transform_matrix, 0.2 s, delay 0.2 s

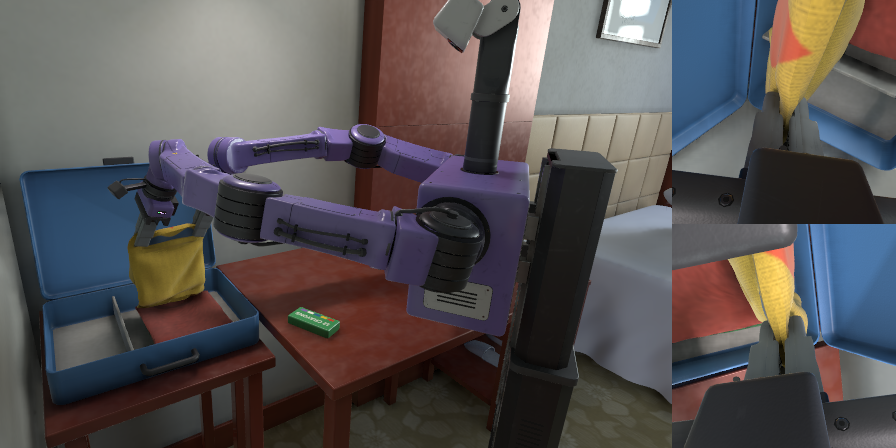R 666 70 232, 44 5 -90, 79 -49 36, 8. L 734 178 232, 44 5 -90, -79 49 -36, 8. Base. Camera -8 846 587, 36 -88 -32, -92 -39 4
right matrix: 0.421 0.792 0.442 0.666 0.870 -0.491 0.050 0.070 0.257 0.363 -0.895 0.232; gripper: 0.008
left matrix: -0.422 -0.792 0.441 0.734 -0.870 0.490 0.048 0.178 -0.254 -0.364 -0.896 0.232; gripper: 0.008
base: 0.000 0.000 0.000

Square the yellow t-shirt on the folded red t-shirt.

right matrix: 0.392 0.773 0.499 0.688 0.876 -0.479 0.052 0.054 0.279 0.417 -0.865 0.248; gripper: 0.004
left matrix: -0.393 -0.768 0.506 0.755 -0.877 0.478 0.044 0.163 -0.276 -0.426 -0.861 0.248; gripper: 0.004
